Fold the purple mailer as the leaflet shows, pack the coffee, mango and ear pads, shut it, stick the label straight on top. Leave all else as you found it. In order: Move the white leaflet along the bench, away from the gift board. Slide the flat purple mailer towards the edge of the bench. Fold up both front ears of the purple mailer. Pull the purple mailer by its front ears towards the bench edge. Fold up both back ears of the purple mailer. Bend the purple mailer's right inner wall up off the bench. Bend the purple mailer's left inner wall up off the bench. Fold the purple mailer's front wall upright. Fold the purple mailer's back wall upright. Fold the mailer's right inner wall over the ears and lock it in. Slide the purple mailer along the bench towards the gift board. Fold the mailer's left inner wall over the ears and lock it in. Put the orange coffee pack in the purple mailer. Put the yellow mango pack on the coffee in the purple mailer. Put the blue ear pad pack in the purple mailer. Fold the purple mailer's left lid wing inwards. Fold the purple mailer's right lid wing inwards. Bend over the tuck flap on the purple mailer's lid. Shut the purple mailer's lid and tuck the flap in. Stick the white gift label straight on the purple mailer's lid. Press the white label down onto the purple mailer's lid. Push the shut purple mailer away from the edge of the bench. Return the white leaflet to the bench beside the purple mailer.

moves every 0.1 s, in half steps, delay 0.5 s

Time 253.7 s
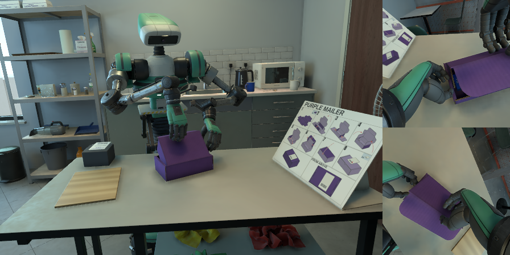C515 R484572507477589540544546423022t515530623i521566624m504569625r487564621l473566609e409539541 L511593523461590480449497586026t517472623i522431624m504430625r488430621l473428609e565551625

R501504496
Ri500501500 L495534505i499499501
Ri500498500 Lt497502501
R501502496m500501500 L501502496500500500500t497503501
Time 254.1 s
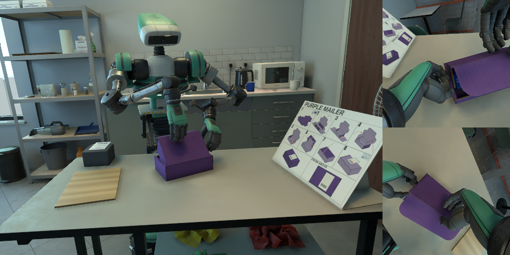C515 R484572507476588541544547423027t515527624i521568625m504570625r487572621l473573609e410539541 L511593523461590480449497586026t518471623i522431624m504430625r488430621l473428609e566551625

hold
hold
Ri499500500
hold
L498508501
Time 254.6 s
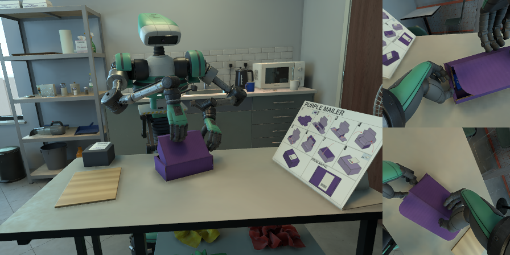C515 R484572507476588541544547424035t515522624i521573625m504571625r487572621l473573609e410539541 L511593523461590480449497586026t518472623i522432625m504430625r488430621l473428609e566551625

L497522505504500499500
R498502500i500499500 L494536509506500499500i500499500
L494538509t499502500
R501504496502500500500i500498500m500499500e497492495 L494538509508500500500
